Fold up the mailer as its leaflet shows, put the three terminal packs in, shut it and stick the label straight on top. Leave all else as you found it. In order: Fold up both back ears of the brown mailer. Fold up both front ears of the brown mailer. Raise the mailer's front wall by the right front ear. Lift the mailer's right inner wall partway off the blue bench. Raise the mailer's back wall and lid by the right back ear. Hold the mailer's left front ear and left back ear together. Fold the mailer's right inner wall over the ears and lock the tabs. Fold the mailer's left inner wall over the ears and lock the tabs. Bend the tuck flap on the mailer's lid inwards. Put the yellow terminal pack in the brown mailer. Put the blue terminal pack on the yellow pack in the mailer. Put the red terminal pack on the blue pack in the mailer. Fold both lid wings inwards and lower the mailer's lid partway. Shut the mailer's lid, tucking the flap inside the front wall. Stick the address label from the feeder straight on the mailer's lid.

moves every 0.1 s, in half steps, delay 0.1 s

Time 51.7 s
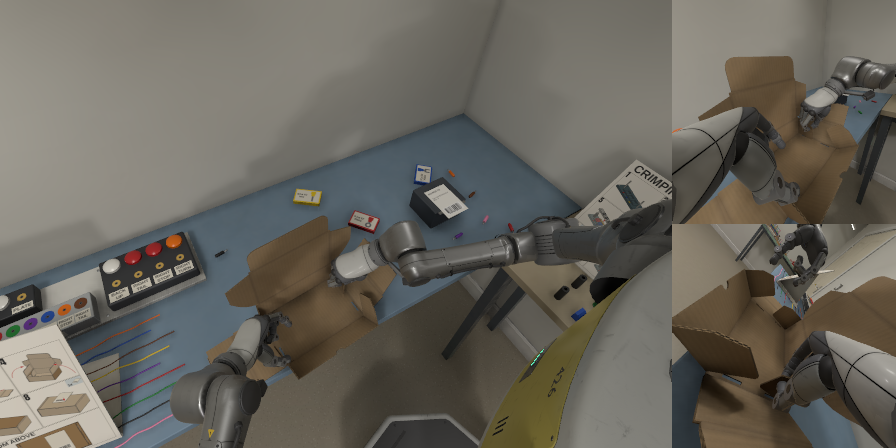C552 R507726375477595521407485466000t519544622i520557623m507549568r489547560e628679375 L476706328556580523510521403034t513485634i516416635m506453580r489456571e461665205

Rt501519491 L500508479510470463500t499503501i499495501r500500501
Rt501519491 L499508481510470463500i500497500
Rt501519491 L499508481510470463500
Rt501519491 L500516484512474464500
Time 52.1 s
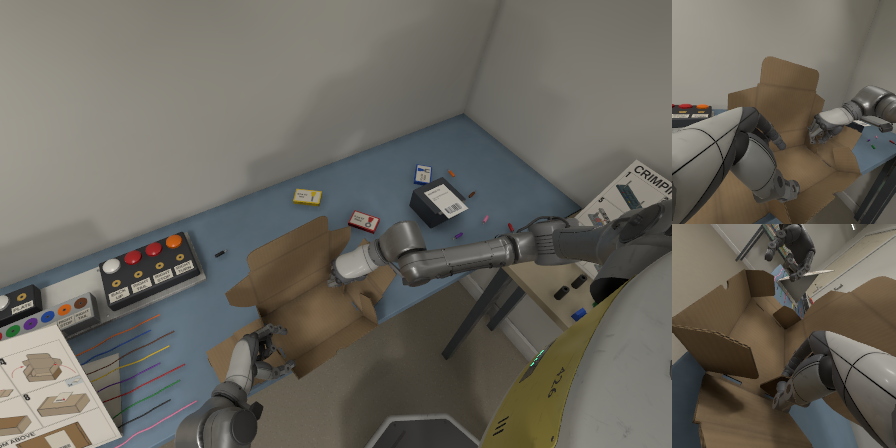C552 R507726375477595521407485466000t519544622i520557623m507549568r489547560e628679375 L476707324567561542537522410034t513484634i516415636m507453580r489456571e470670196

Rt501519491 L500532485512480464500
Rt501519491 L494542498513488468500
Rt501519491 L488542513513498477500
Rt501519491 L485528525511502484500
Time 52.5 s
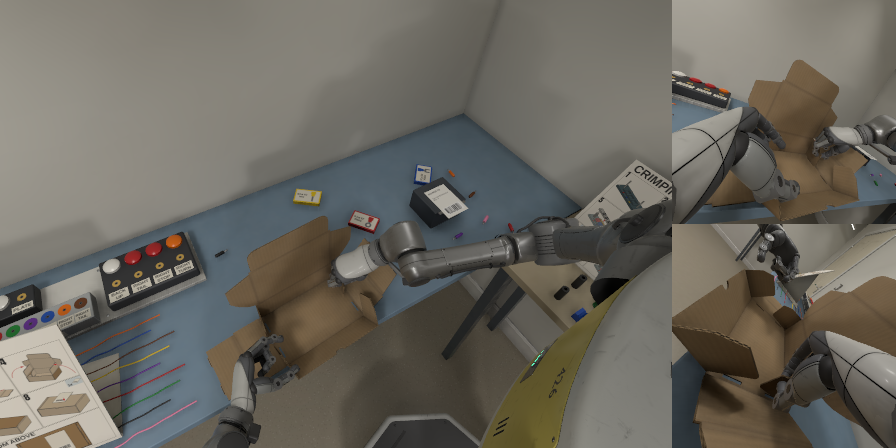C552 R507726375477595521407485466000t519544622i520557623m507549568r489547560e628679375 L475712322573538557555518418034t513484634i516414635m506453581r489456571e482678194

Rt501519491 L482506528507502491500
Rt501519491 L481494530502502494500
Rt501519491 L478496533499502496500
Rt501519491 L478500535498500493500t500499499
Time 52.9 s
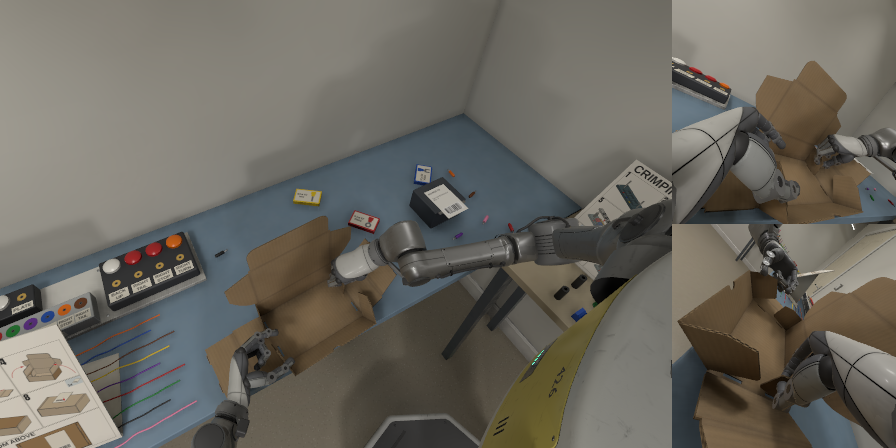C552 R507727375477595521407485466000t519544622i520557623m507549568r489547560e628679375 L471715328576528558555517418035t513485634i516414635m506453581r489456571e484684203

Rt501519491 L478502535498500491500
Rt501519491 L479508531496500491500
Rt501519491 L482512528492500492500t500498500
Rt501519491 L486514521491500493500
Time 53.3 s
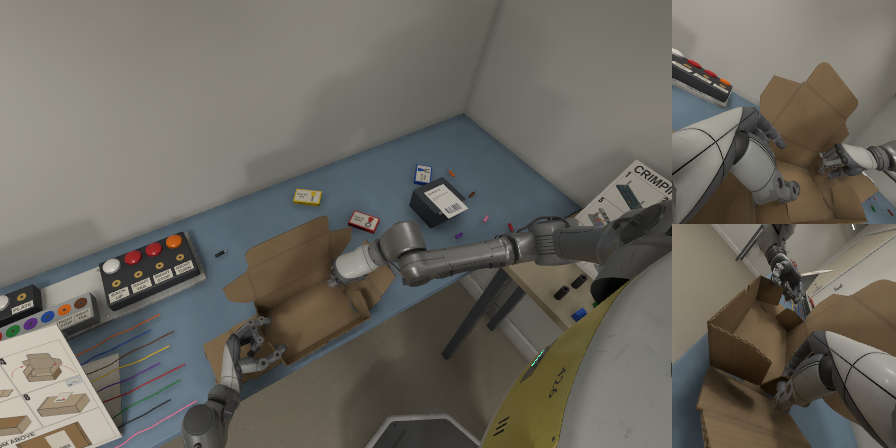C552 R507727375477595521407485466000t519544622i520557623m507549568r489547560e628679375 L467715335579524557556512418035t513484633i516414635m506453581r489456571e481684212

Rt501519491 L493512510
Rt501519490 L497508503
Rt501519490 Lt500502500
Rt501519490 Lt500503501
